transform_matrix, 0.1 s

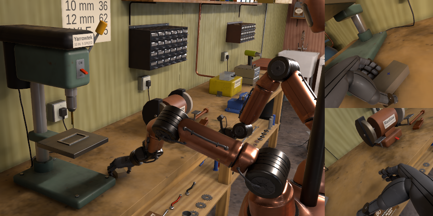R 541 -44 1007, 45 81 -38, 77 -57 -29, 81, tips 13 -10 103, 18 89 104, 3 90 105, -11 90 102. L 671 281 902, 47 -12 -88, -47 -87 -14, 61, tips 13 -1 104, 17 -75 105, 3 -74 106, -11 -72 103. Camera -475 983 1605, 74 -60 -30, -62 -78 3
right matrix: 0.446 0.773 0.452 0.541 0.161 -0.566 0.809 -0.044 0.881 -0.288 -0.376 1.007; gripper: 0.081; thumb: 0.013 -0.010 0.103; index: 0.018 0.089 0.104; middle: 0.003 0.090 0.105; ring: -0.011 0.090 0.102
left matrix: 0.745 -0.474 0.469 0.671 -0.479 -0.870 -0.118 0.281 0.464 -0.137 -0.875 0.902; gripper: 0.061; thumb: 0.013 -0.001 0.104; index: 0.017 -0.075 0.105; middle: 0.003 -0.074 0.106; ring: -0.011 -0.072 0.103

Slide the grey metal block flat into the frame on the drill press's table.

right matrix: 0.445 0.773 0.452 0.541 0.161 -0.566 0.809 -0.044 0.881 -0.287 -0.376 1.007
left matrix: 0.750 -0.466 0.468 0.671 -0.474 -0.874 -0.111 0.281 0.461 -0.139 -0.877 0.902; gripper: 0.058; thumb: 0.013 -0.003 0.104; middle: 0.003 -0.075 0.106; ring: -0.011 -0.075 0.102
